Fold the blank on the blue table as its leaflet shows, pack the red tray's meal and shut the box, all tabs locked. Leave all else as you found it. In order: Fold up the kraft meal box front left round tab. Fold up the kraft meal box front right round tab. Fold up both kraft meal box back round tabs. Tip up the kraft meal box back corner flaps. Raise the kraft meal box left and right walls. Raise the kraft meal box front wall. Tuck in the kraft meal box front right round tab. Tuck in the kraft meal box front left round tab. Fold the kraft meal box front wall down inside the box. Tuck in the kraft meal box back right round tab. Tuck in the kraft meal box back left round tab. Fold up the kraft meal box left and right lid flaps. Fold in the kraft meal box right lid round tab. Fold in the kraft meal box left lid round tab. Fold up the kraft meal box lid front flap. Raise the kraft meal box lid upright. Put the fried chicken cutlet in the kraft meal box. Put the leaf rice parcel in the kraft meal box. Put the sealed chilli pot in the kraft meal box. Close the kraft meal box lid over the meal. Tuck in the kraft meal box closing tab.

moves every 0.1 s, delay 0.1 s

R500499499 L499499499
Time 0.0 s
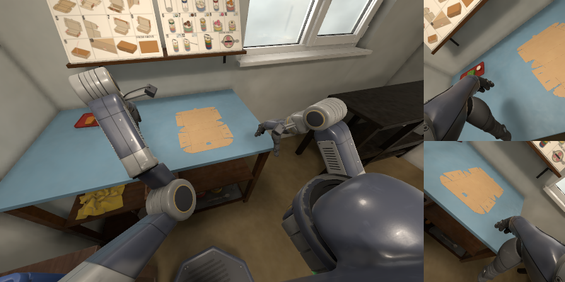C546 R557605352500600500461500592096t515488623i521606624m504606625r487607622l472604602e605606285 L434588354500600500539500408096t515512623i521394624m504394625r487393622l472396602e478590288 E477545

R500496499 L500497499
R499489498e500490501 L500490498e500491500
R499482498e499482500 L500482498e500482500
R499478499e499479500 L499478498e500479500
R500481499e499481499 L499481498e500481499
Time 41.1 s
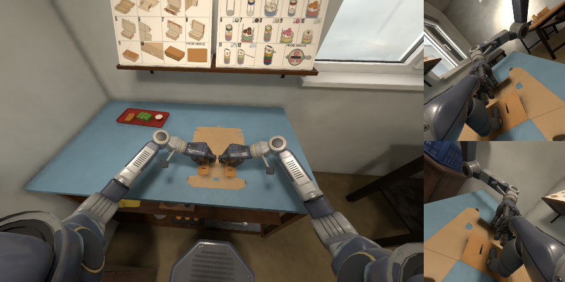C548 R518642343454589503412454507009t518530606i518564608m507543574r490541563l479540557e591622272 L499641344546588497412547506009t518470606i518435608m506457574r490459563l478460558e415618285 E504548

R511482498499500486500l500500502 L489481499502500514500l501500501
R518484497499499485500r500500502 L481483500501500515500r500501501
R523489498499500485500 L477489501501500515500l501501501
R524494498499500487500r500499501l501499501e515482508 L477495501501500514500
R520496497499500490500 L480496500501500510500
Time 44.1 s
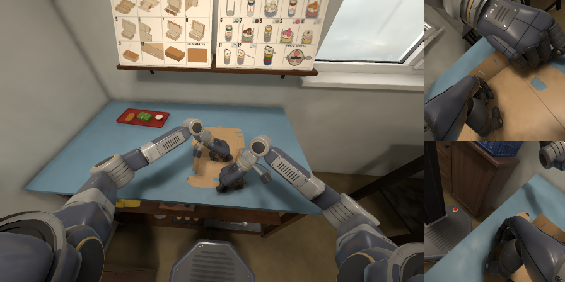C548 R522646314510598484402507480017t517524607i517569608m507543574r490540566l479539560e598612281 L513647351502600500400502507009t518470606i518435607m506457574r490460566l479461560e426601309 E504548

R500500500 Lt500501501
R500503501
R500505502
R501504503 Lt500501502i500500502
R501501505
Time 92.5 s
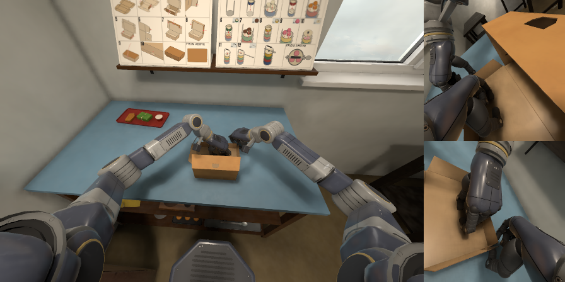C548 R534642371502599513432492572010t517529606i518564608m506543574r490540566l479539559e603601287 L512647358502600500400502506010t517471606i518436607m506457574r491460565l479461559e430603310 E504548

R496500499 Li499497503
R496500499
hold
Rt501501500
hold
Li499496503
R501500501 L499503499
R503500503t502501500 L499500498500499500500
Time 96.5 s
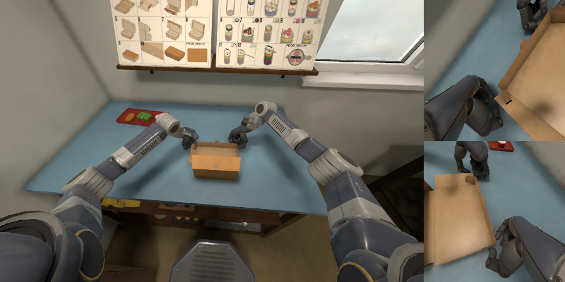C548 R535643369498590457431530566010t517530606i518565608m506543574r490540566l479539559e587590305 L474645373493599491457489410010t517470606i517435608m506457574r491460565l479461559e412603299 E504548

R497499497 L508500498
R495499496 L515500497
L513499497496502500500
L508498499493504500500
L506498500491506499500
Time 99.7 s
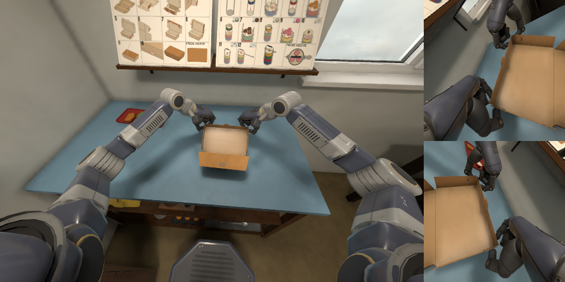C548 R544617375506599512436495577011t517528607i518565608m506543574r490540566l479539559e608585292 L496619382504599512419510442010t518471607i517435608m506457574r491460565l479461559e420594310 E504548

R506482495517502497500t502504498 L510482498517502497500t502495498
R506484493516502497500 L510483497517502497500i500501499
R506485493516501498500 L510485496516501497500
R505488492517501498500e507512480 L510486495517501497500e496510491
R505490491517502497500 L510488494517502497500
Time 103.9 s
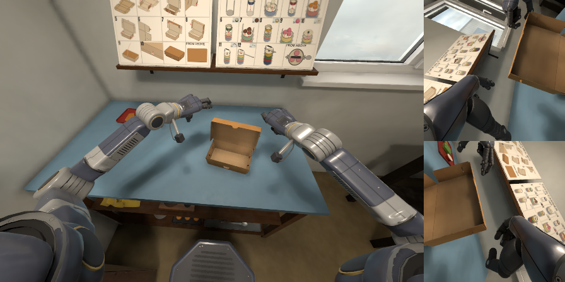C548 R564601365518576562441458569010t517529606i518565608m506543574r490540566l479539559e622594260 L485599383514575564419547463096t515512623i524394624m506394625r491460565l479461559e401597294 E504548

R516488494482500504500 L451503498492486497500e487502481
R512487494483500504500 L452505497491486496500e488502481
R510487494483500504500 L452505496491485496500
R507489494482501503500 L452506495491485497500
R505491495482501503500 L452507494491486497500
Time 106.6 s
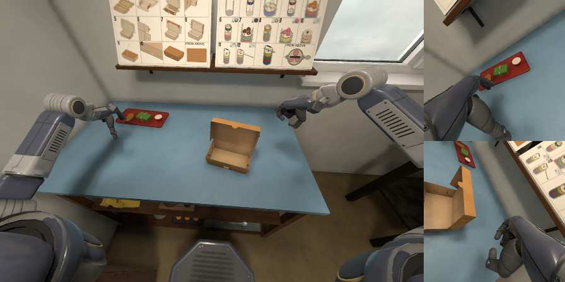C548 R574593359507600505445500583010t517529606i518565608m506543574r490540566l479539559e625564273 L396612374499600507511507401096t515512623i524394624m506394625r491460565l479461559e385589272 E504548

B501514451
B502517441
B502519436
B502519436
B501518442
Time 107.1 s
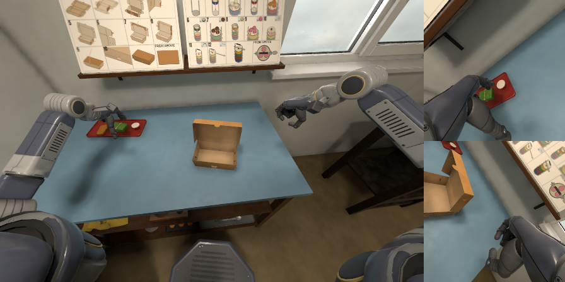C548 R574593359507600505445500583010t517529606i518565608m506543574r490540566l479539559e625564275 L396612375499600507511507401096t515512623i524394624m506394625r491460565l479461559e385589269 E504548

B501514452
B501510466
B501505483
hold
L501499499
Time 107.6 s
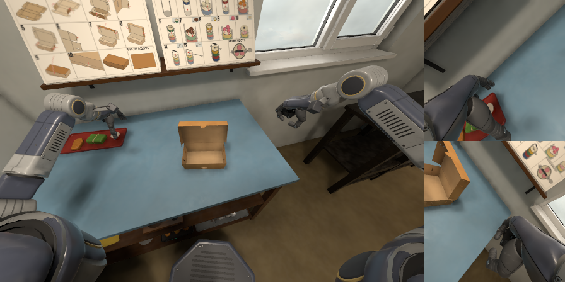C548 R575593359507600505445500583010t517529606i518565608m506543574r490540566l479539559e625565272 L396612375499600507511507401096t515512623i524394624m506394625r491460565l479461559e385589272 E504548

R501499499
hold
hold
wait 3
E504500
E523500
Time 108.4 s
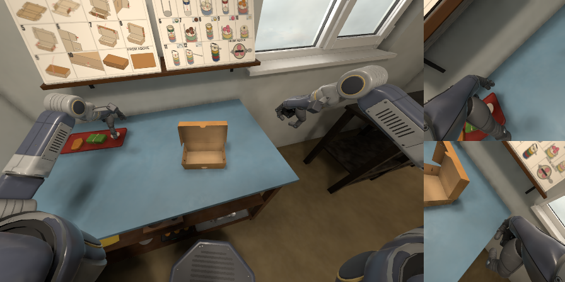C548 R574593359507600505445500583010t517529606i518565608m506543574r490540566l479539559e625564272 L396612375499600507511507401096t515512623i524394624m506394625r491460565l479461559e385589272 E504548

E551500
E575500
E581500
E564500
hold
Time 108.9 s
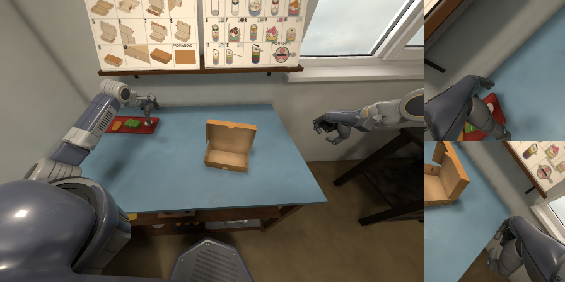C548 R605593336508600503469500595010t517529606i518565608m506543574r490540566l479539559e631564238 L438612398501600507484507401096t515512623i524394624m506394625r491460565l479461559e399589303 E520548

hold
hold
hold
hold
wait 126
L496500500501492499500t500492501i500506501m500504500
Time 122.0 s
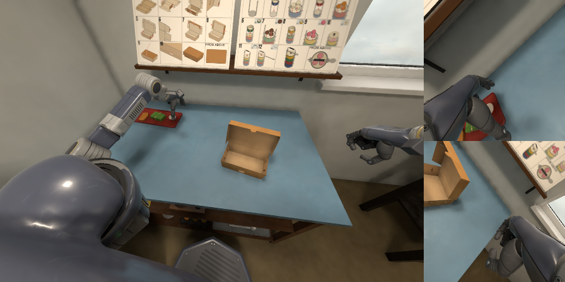C548 R617593322508600502482500598010t517529606i518565608m506543574r490540566l479539559e630564222 L459612405502600507472507404096t515512623i524394624m506394625r491460565l479461559e409589315 E527548

L491501502501485498500t500484501i500515501m500512500
L486502504501483498500t500485501i500514501m500512500
L481503506501482499500t500487500i500512500m500512500
L476505507501482499500t500494500i500504500m500512500
L472506509501482498500t500494500i500504500m500505500e499500499
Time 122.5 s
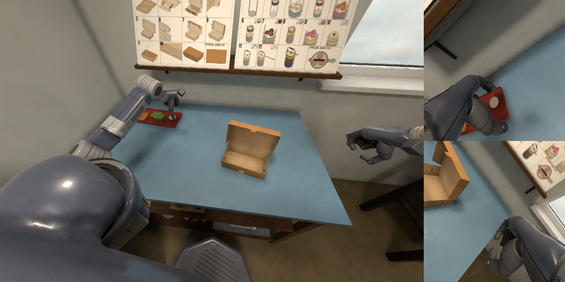C548 R617593322508600502482500598010t517529606i518565608m506543574r490540566l479539559e630564222 L453613407503600509497509400073t515496624i523410626m506407625r491460565l479461559e409591315 E527548

L469506509501482498500t500497500i500504500m500505500
L469505509501483499500t500496500i500501500m499500500
L470505510501483498500t500491500i500503500m500504500r499499499l500500499
L470506510501482498500t500498500i500501500m500501500r499500501l501500500
L470507510501482499500t500495500i500504500m500504500r500500499l500500499e503498504
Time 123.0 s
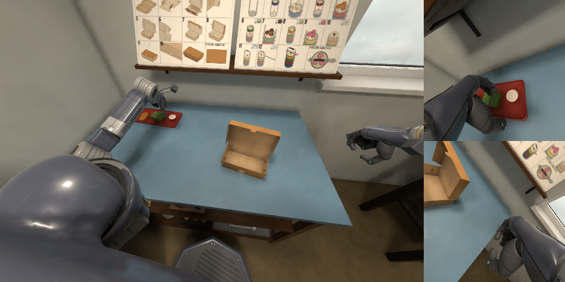C548 R617593322508600502482500598010t517529606i518565608m506543574r490540566l479539559e630564222 L437617413503599511531510405059t515488624i523414626m506414625r490460565l479461559e409592314 E527548

L470506510501483499500t500505500i500501500m500501500r500500501l500500501e503496505
L470505509501483499500e504496507
L470506509501482499500m500499500e506497508
L470506510502482498500e507496510
L470506510502482498500e508494511
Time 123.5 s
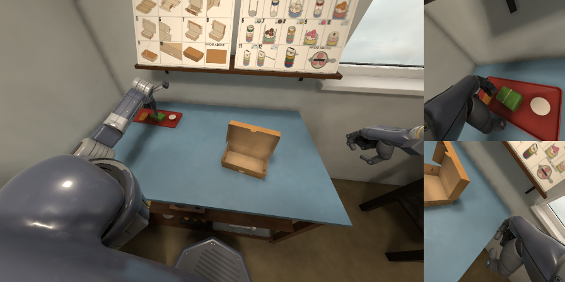C548 R617593322508600502482500598010t517529606i518565608m506543574r490540566l479539559e630564222 L420621419502599513561509421058t515490624i523417626m506417625r490460566l479461560e411591317 E527548

L470506510501482499500
L471507509501483499500
L473508509501483499500
L476508508502483499500
L481508505502484499500
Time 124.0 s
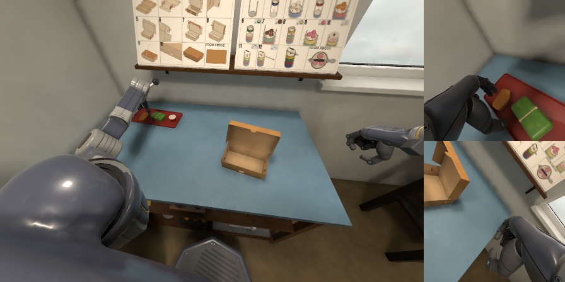C548 R617593322508600502482500598010t517529606i518565608m506543574r490540566l479539559e630565222 L403626425501599515584508447059t515490624i523416626m506416625r490460566l478461560e417587324 E527548

L486507504501486499500
L491505502501492499500
L495503501500497500500
hold
L500499499
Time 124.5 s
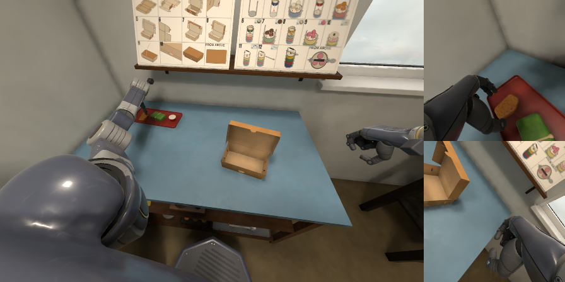C548 R617593322508600502482500598010t517529606i518565608m506543574r490540566l479539559e630565222 L396630427499599517593507465059t515490624i523416626m506416625r490460566l478461560e423584330 E527548

hold
hold
L500504499501499500500
L500509499501497500500
L500514499500496500500
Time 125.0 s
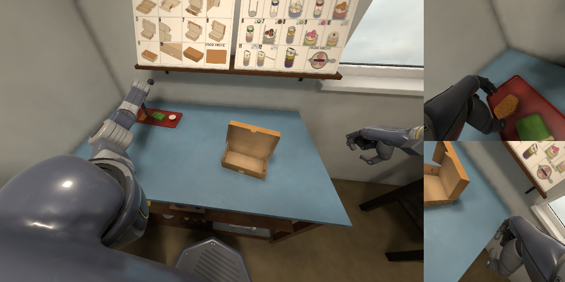C548 R617593322508600502482500598010t517529606i518565608m506543574r490540566l479539559e630565222 L396631428499598517594507466059t515490624i523416626m506416625r490460566l478461560e424584330 E527548

L500518500500496500500
L500518499
L501514498500499500500
L500509498
L500505499
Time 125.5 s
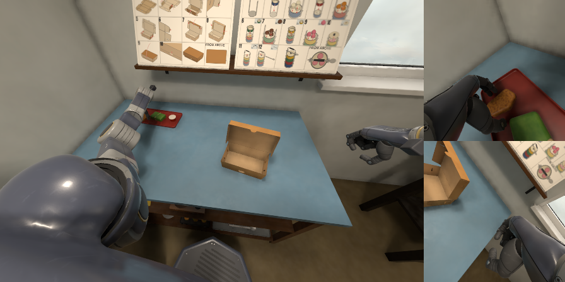C548 R617593322508600502482500598010t517529606i518565608m506543574r490540566l479539559e630565222 L396640428498599517595507471059t515490624i523416626m506416625r490460566l478461560e428586332 E527548

hold
hold
hold
Lt500494500i500505500m500505500
hold
Lm500505500
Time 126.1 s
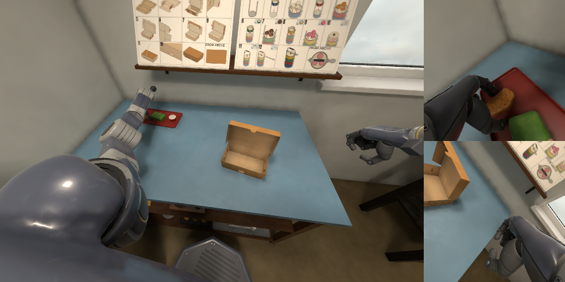C548 R617593322508600502482500598010t517529606i518565608m506543574r490540566l479539559e630565222 L396641428499599517595506470055t515489624i523419626m506418625r490460566l478461560e429586332 E527548

L500500498500499501500t500495500i500505500m500505500
Li500505500m500505500
Lt500496500i500505500m500505500
Lt500496500i500506500m500505500
Lt500496500i500506500m500505500
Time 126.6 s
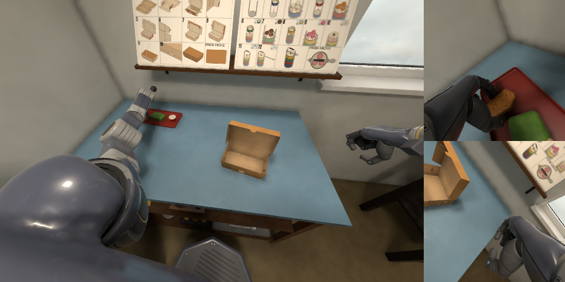C548 R617593322508600502482500598010t517529606i518565608m506543574r490540566l479539559e630565222 L396641428498599517596507471043t515483624i523426626m506426625r490460566l478461560e429586333 E527548

Lt500499500i500501500m500505500
Lt500501500m500505500
Lm500505500
Lm500505500
Lt500494499i500503499m500501499l500500499
Lt500489499i500505499m500502499r500500498l500500498
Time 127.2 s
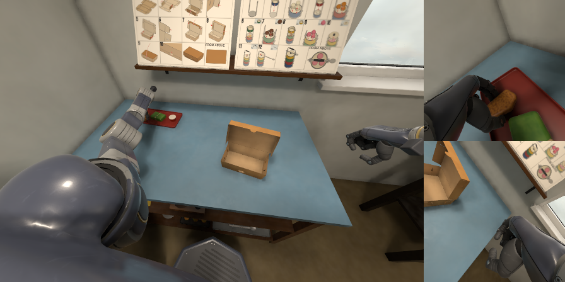C548 R617593322508600502482500598010t517529606i518565608m506543574r490540566l479539559e630565222 L395641428498599517596507471039t515484624i523427626m506433626r490460566l478461560e429586332 E527548

Lt500485498i500507499m500504498r500500497l501500497
Lt500487498
Lt501487498i499507499m500506498r500500497l501499497
Lt501488498r500500497
Ll501499498
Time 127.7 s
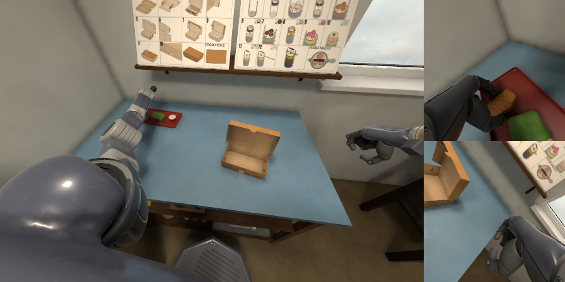C548 R617593322508600502482500598010t517529606i518565608m506543574r490540566l479539559e630565222 L396641428498599517596507471036t515481624i524429625m506433625r490460563l479461557e429586332 E527548

Lr500500497l500500498
hold
L500498499r500499497l500500498
L500494499
L500488499t501490499i500506499r500499498l500499498
L500481498t501492499i500505499m500504499r500499498
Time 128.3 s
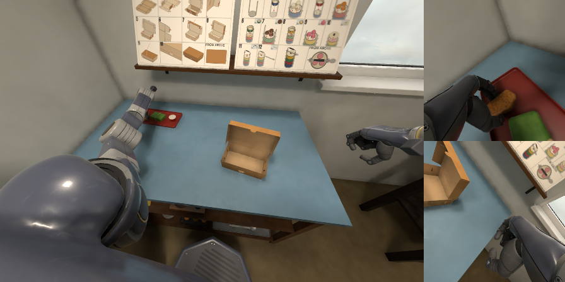C548 R617593322508600502482500598010t517529606i518565608m506543574r490540566l479539559e630565222 L396641428498599517596507471035t515481624i524429625m506433625r490459558l479460553e429586332 E527548

L504477495501502500500
L510475490501506501500t501491499r499498499l500499499e477503486
L516479485500511502500t501490499
L522484480501515503500t502489498i499505499m500505498
L526488478501518504500t502488498i499506499
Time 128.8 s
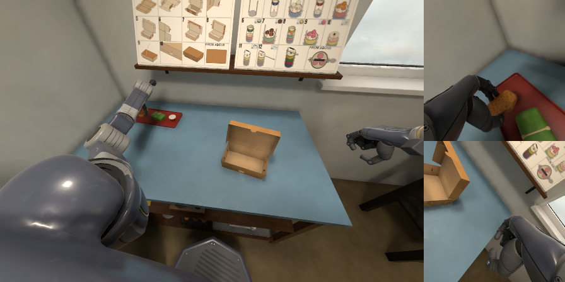C548 R617593321508600502482500598010t517529606i518565608m506543574r490540566l479539559e630564222 L400629425497598518592509463036t515482624i524429625m506433625r490457556l478458551e419587326 E527548

L527492477501519504500t502487498m499506498
L527494476501519504500e483514474
L527495476501518504500e485511476
L528495477501518504500m500505498e488510477
L528495477501519504500
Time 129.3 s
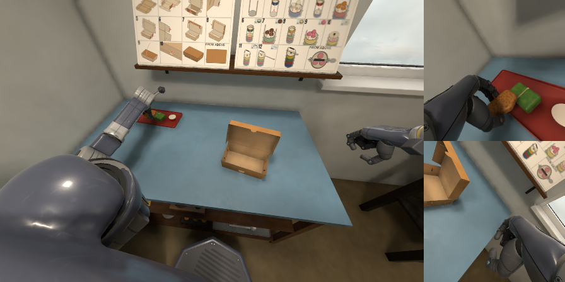C548 R617593322508600502482500598010t517529606i518565608m506543574r490540566l479539559e630564222 L414625412496598522573518434035t516482624i524429626m506433625r490457556l478458551e409596311 E527548

L527496477501519503500
L526497477501519503500
L527497477501519504500e492504480
L527497476501518504500t501489499m500504499e492502482
L526497476501518504500t501488498m500505499e493502483
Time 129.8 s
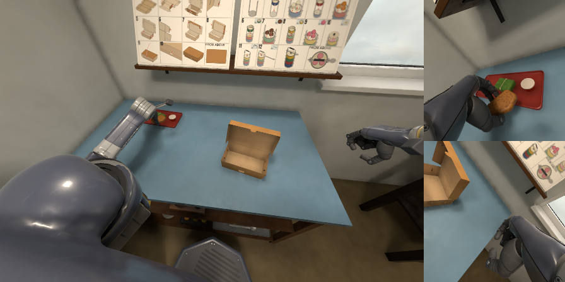C548 R617593322508600502482500598010t517529606i518565608m506543574r490540566l479539559e630564222 L429623400496597525544524413035t516482624i524429626m506433625r490457556l478458551e404601298 E527548

L526497477501518504500e494502483
L527497477501518504500e495500485
L527498477500519503500t500491499i499505499m500504499
L526498477500519503500
L526497477501518504500
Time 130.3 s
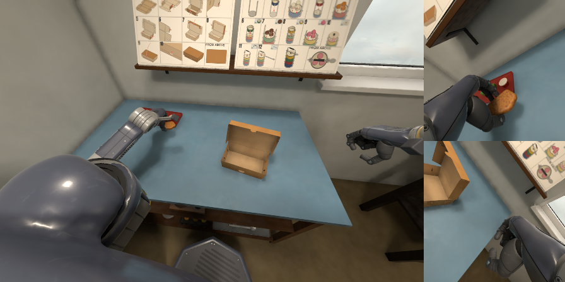C548 R617593322508600502482500598010t517529606i518565608m506543574r490540566l479539559e630564222 L444622388498596528509528405035t516481625i524429626m506433626r490457556l478458551e400601288 E527548

L527498478501518504500e492493490
L527498478501518504500
L527497478501518504500
L527497478501519504500
L527498478501519503500e493488498
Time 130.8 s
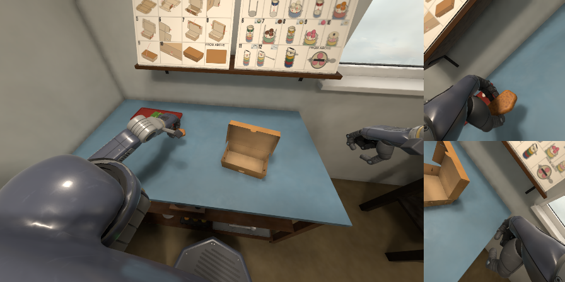C548 R617593322508600502482500598010t517529606i518565608m506543574r490540566l479539559e630564222 L460620376500595531473530408036t515482625i523429626m506433626r490457556l478458551e397598283 E527548

L527498479501518503500e493487501
L527498479501518504500t501489498i500505499e495486505
L528498479501518504500t501491498e496486509
L528498480501518504500t501490498e497486512
L528498481501518504500t501491499e498486515
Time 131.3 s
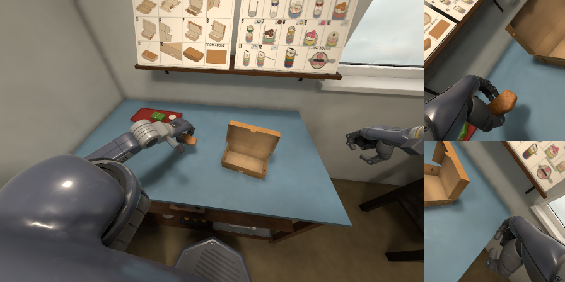C548 R617593322508600502482500598010t517529606i518565608m506543574r490540566l479539559e630565222 L475620365504595532441528424036t515482625i524429626m506433626r490457556l478458551e394591284 E527548

L529498481501518504500e499487518
L529499481501519504500e501486521
L530499482501519503500e504485524
L530498483501518503500
L530498485501518504500
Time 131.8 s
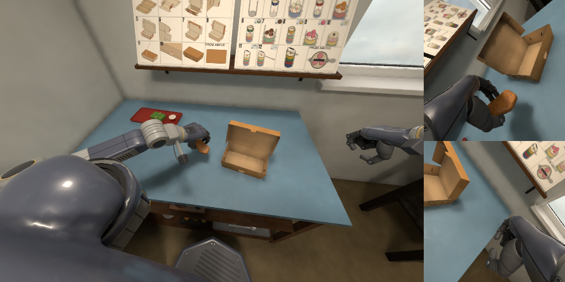C548 R617593322508600502482500598010t517529606i518565608m506543574r490540566l479539559e630564222 L492619355508594532416524451036t515482625i524429626m507433626r490457556l478458551e394583295 E527548

L531499487501518504500
L532500488501518504500
L533500488501518504500
L533500490501518503500e523487534
L533500491502518503500
